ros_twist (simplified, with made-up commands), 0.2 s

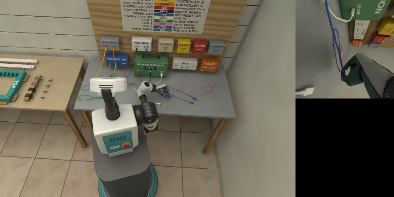R 375 -449 884, -57 -57 -59, 67 -74 6, 2, tips 10 34 124, 16 57 126, 6 45 63, -10 43 57, -21 42 52. Base. Camera -547 -23 2168, 58 -16 -80, -25 -97 1

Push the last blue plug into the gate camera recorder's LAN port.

twist: {linear: {x: 0.061, y: -0.007, z: 0.167}, angular: {x: 0.00, y: 0.60, z: 0.70}}
gripper: {position: 0.000}
thumb: {thumb_x: 0.000, thumb_y: 0.000, thumb_z: 0.000}
index: {index_x: 0.000, index_y: 0.000, index_z: 0.000}
middle: {middle_x: 0.000, middle_y: 0.000, middle_z: 0.000}
ring: {ring_x: 0.000, ring_y: 0.000, ring_z: 0.000}
little: {little_x: 0.000, little_y: 0.000, little_z: 0.000}
cmd_vel: {linear: {x: 0.000, y: 0.000}, angular: {z: 0.00}}
